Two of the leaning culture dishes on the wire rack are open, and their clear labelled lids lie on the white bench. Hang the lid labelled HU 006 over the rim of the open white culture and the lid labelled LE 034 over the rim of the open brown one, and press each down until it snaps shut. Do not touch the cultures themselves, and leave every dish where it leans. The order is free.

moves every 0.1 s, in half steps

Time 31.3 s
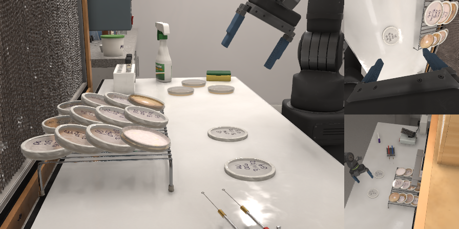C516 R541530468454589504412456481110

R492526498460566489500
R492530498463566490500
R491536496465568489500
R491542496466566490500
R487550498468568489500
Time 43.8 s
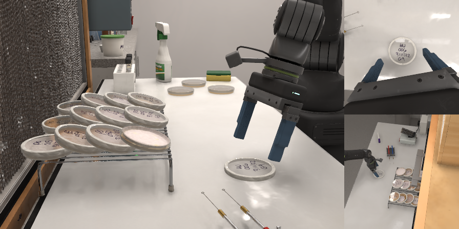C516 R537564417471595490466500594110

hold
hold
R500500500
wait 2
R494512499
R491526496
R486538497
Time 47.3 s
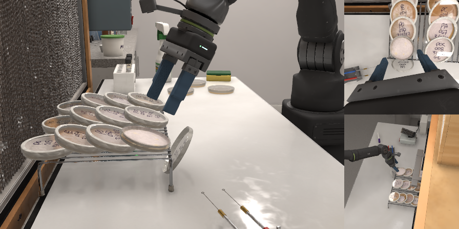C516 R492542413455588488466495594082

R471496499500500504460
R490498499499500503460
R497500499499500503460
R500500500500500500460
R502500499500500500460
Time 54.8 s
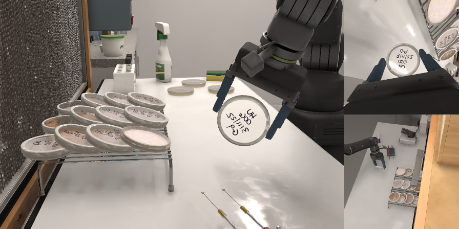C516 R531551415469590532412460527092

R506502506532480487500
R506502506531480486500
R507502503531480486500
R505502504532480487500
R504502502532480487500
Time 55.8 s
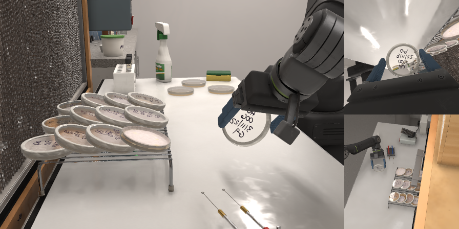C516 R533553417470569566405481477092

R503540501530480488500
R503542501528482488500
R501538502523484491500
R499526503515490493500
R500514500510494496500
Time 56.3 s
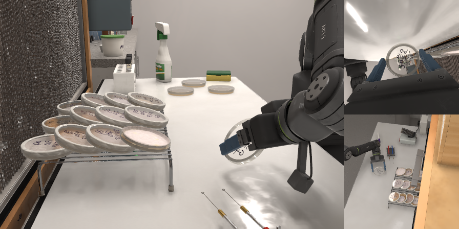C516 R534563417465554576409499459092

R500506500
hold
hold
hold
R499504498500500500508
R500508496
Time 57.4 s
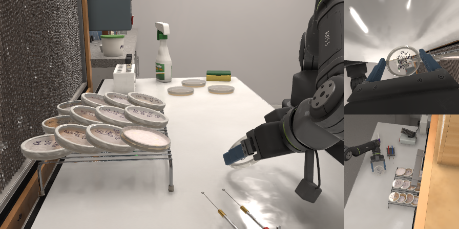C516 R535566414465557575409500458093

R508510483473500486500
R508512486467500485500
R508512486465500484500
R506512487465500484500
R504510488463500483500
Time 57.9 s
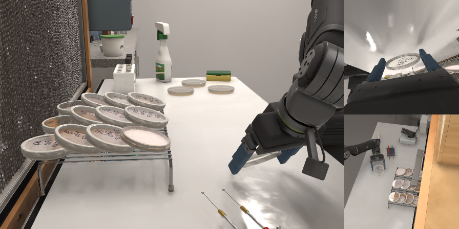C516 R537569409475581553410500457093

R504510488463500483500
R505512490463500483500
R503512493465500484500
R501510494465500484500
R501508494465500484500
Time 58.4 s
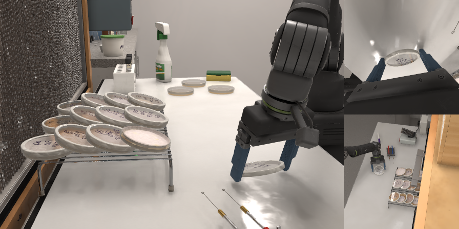C516 R538571407487595528410500457093

R502508496466500483500
R501506497467500485500
R501504497471500487500
R500504500480500491500
R502504499489500493518
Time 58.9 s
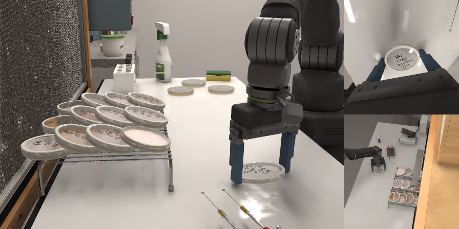C516 R538573407499600502410500457092

hold
R500500500497500499500
hold
hold
hold
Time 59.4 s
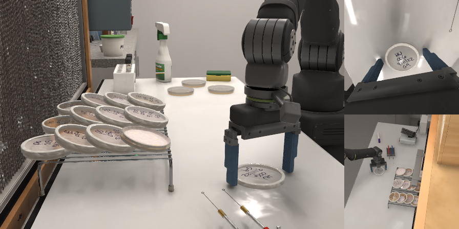C516 R538573407500600500410500457110

R500484500
R500468500500504500500
R502460499497522502500
R503468501492542502500
R504480502489556505500
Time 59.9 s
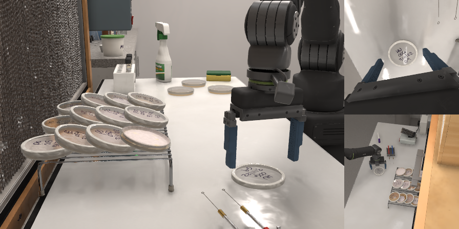C516 R539566407498600496403497476110

R501490502487564506500
R503496501487566506500
R502498503487568506500
R502498503485568507500
R500496504485568507500
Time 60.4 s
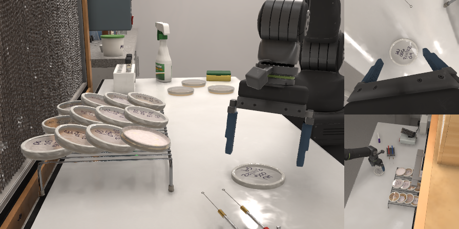C516 R539565407489599488405493531110

R500496504487568506500
R502496503487568506500
R503498505487568506500
R500498504487564506500
R500498504487560506500
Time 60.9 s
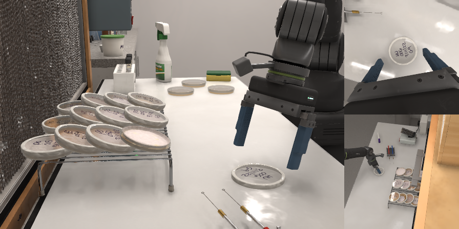C516 R539564408475596487444496583110

R500496504489550505500
R502498503492534502500
R501500502497522502500
hold
R500500500500504500500
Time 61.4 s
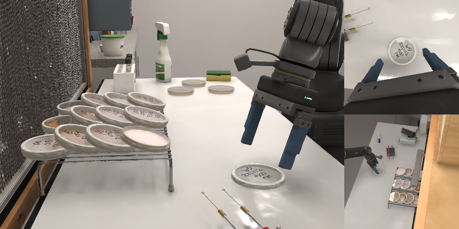C516 R540564409470595489465500594110

hold
hold
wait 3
R496512500
R492526498
R488538496
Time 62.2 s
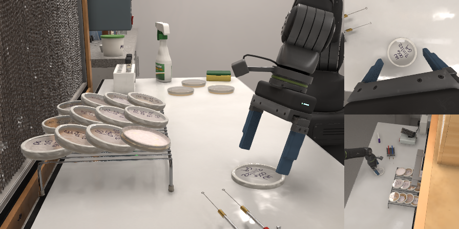C516 R539567409470595489466500594110

R487540494498498501500
R488532496
R492520498
hold
hold
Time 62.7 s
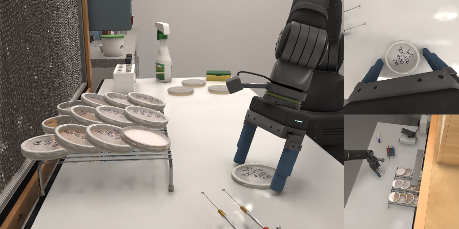C516 R536573408470595489465500594110

R500500500
R500502500500500500468
hold
hold
hold
hold
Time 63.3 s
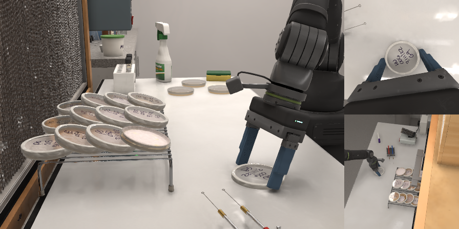C516 R536573408470595489465500594092

hold
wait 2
R494484501
R487466501499500503500
R472440503500500504500
R458420505500502507500
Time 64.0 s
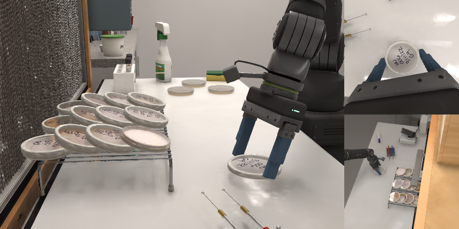C516 R535569408469594488465500594092

R440410506498502508500
R427412507499500510500
R407424510500500512500
R399440511500500512500
R390460511498500513500
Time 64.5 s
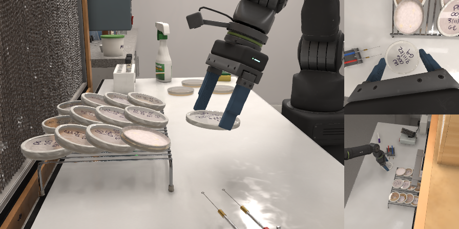C516 R516548410462592488465498594092

R388472512498500513500
R401482511497500511500
R419484510499500510500
R445490506500500507500
R464494503
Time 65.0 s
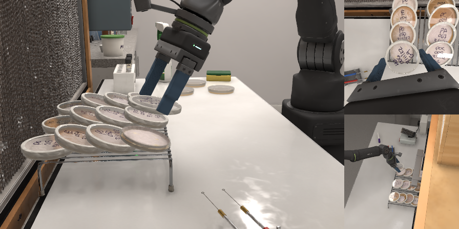C516 R490541413453587487466496594092

R484496500499500503500
R493500500
hold
hold
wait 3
R502508499500500504500
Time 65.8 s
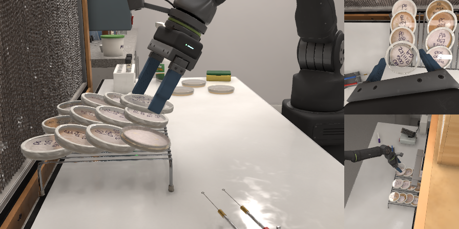C516 R488541413452587487466496594092

R503518498502500511500
R507532496503500520500
R507540493503500524500
R509542492503500524500
R506532494501500521500
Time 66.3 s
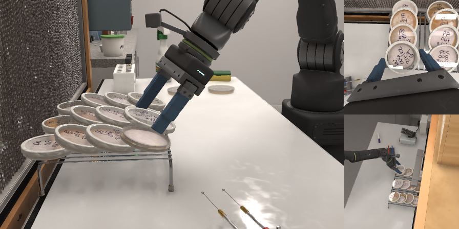C516 R489549411439578488467488594092

R502524496
R497518499
R493508500
R491502501501500497500
R491502501502500492500
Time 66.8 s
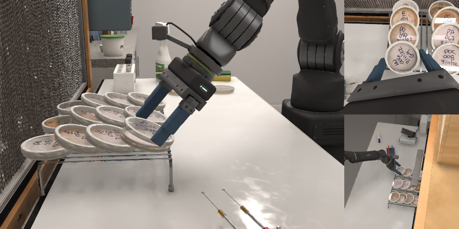C516 R488553411436576488468487594092

R491504501502500487500
R493508500501502483500
R494508499501502483500
R499508498502500487500
R500506500
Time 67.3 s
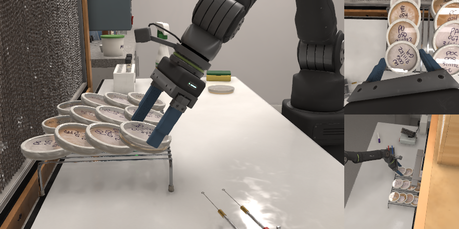C516 R487554411445583490467490594092

hold
hold
hold
R498504501
R497510499
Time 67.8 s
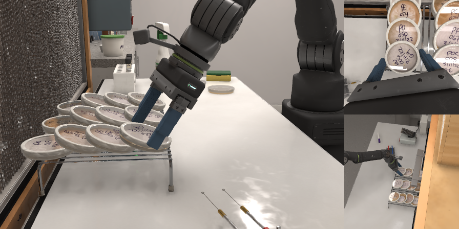C516 R487555411446584490466490594092

R496512500
R496516500
R496518500
R494518501
R494518501
hold
R498512501
R501504502
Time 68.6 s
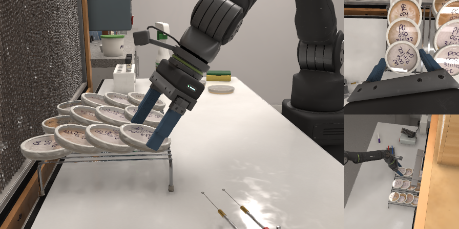C516 R487555411446583490466490594092

R503498501
R504492502
hold
hold
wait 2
R499502498
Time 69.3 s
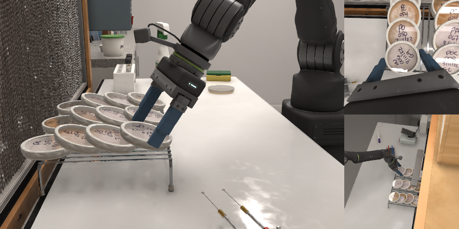C516 R487554411446584490466490594092

R497506499500500500518
hold
R500502500
hold
hold
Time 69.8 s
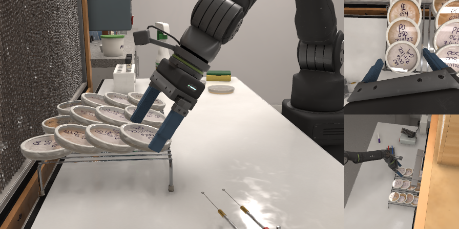C516 R487555411446584490466490594110

hold
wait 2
R506488501
R514472501
R534450502500498496500
R553438503499498491500
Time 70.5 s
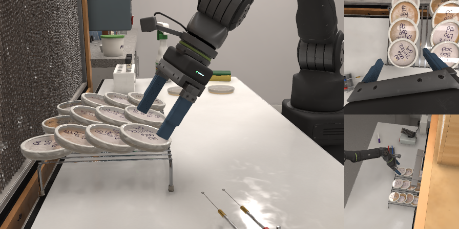C516 R492548411448585489466491593110

R573434504498496485500
R585442504496494479500
R581450506498494478500
R568460503499496479500
R546474502498498485500
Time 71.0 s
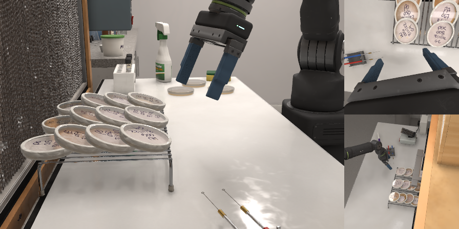C516 R511534413463592486461498592110

R529484501499498491500
R514494501500498496500
hold
hold
hold
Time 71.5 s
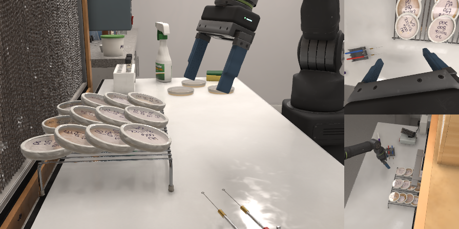C516 R513533413465593485460500592110

hold
hold
hold
hold
hold
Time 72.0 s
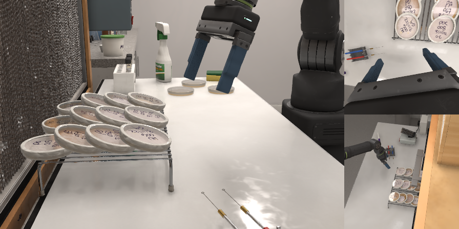C516 R513533413465593485460500592110

done
